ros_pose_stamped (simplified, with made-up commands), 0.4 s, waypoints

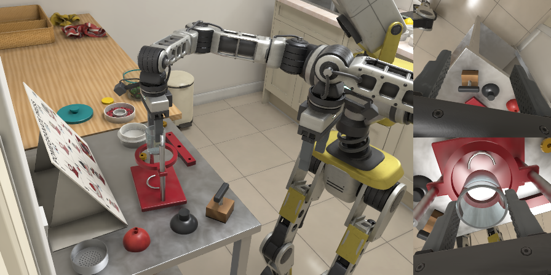R 496 -333 199, -1 0 -100, -37 -93 0, 54. L 390 80 302, 0 0 -100, 98 17 0, 72. Base. Camera 1046 414 803, -59 -59 -56, -73 69 4
right_pose: {position: {x: 0.4959, y: -0.3330, z: 0.1994}, orientation: {x: 0.982, y: -0.189, z: -0.003, w: 0.000}}
right_gripper: {position: 0.0541}
left_pose: {position: {x: 0.3903, y: 0.0803, z: 0.3021}, orientation: {x: -0.643, y: -0.766, z: 0.000, w: 0.001}}
left_gripper: {position: 0.0718}
base: {forward: 0.0000, left: 0.0000, turn_left: 0.000}

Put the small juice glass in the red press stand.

right_pose: {position: {x: 0.4956, y: -0.3329, z: 0.1419}, orientation: {x: 0.982, y: -0.189, z: -0.002, w: 0.000}}
right_gripper: {position: 0.0491}
left_pose: {position: {x: 0.3902, y: 0.0804, z: 0.3021}, orientation: {x: -0.643, y: -0.766, z: 0.000, w: 0.001}}
